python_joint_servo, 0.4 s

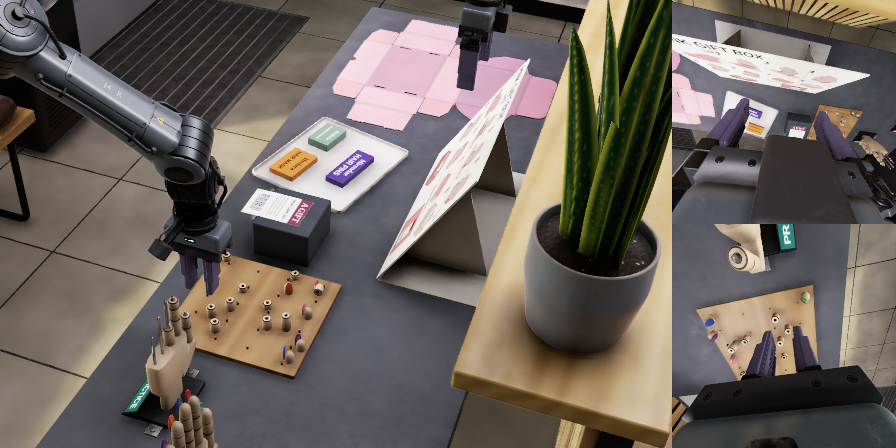R joints 6 79 -52 107 -48 -22 14, 255 -448 118, 0 1 -100, -100 0 0, 27. L joints 44 -20 -25 66 10 -114 22, 575 -54 377, 0 0 -100, 0 -100 0, 94. Torso joints 629. Base. Camera 821 -1441 1163, -25 73 -63, 94 35 3
right.servo_j([0.110, 1.377, -0.911, 1.868, -0.837, -0.393, 0.242])
right.gripper.move(0.027)
left.servo_j([0.775, -0.348, -0.432, 1.156, 0.175, -1.994, 0.384])
left.gripper.move(0.094)
torso.move(0.629)
base.move(0.000, 0.000, 0.000)

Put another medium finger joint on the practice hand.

right.servo_j([0.101, 1.237, -0.943, 1.783, -0.795, -0.480, 0.192])
